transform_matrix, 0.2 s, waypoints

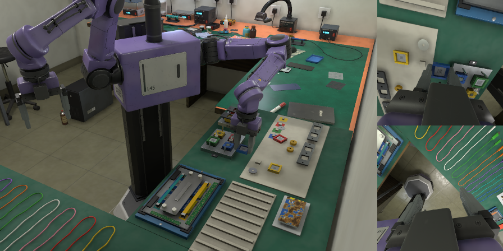R 365 -459 1090, 0 0 -100, 0 -100 0, 94. L 492 134 864, 1 0 -100, -83 -55 -1, 40. Base. Camera 1260 -489 1563, -75 40 -53, 47 88 -1
right matrix: 1.000 0.000 0.000 0.365 0.000 -1.000 0.001 -0.459 0.000 -0.001 -1.000 1.090; gripper: 0.094
left matrix: 0.552 -0.834 0.012 0.492 -0.834 -0.552 -0.002 0.134 0.008 -0.009 -1.000 0.864; gripper: 0.040
base: 0.000 0.000 0.000

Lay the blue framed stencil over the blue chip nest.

right matrix: 1.000 0.001 0.000 0.365 0.001 -1.000 0.000 -0.459 0.000 0.000 -1.000 1.090
left matrix: 0.552 -0.834 0.002 0.431 -0.834 -0.552 -0.002 0.126 0.003 0.000 -1.000 0.871; gripper: 0.036
